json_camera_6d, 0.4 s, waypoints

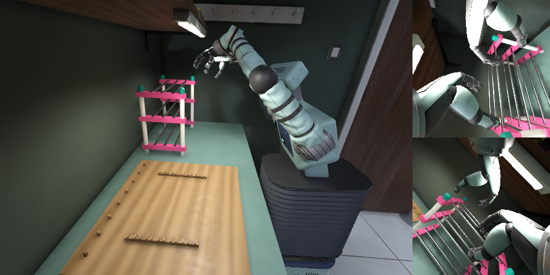R 27 -327 999, -46 83 32, -88 -37 -30, 40, tips 10 11 105, 17 65 106, 4 62 107. L -30 -323 910, -54 82 18, 58 52 -63, 66, tips 13 0 104, 18 -78 106, 3 -78 105. Base. Camera 512, 4 -90 -42
{"right": {"position": [0.027, -0.327, 0.999], "rotation": [0.132, 0.424, -0.896, -0.879, -0.367, -0.303], "gripper": 0.040, "thumb": [0.010, 0.011, 0.105], "index": [0.017, 0.065, 0.106], "middle": [0.004, 0.062, 0.107]}, "left": {"position": [-0.030, -0.323, 0.910], "rotation": [0.612, 0.243, 0.753, 0.575, 0.516, -0.635], "gripper": 0.066, "thumb": [0.013, 0.000, 0.104], "index": [0.018, -0.078, 0.106], "middle": [0.003, -0.078, 0.105]}, "base": [0.000, 0.000, 0.000]}

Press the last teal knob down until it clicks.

{"done": true}
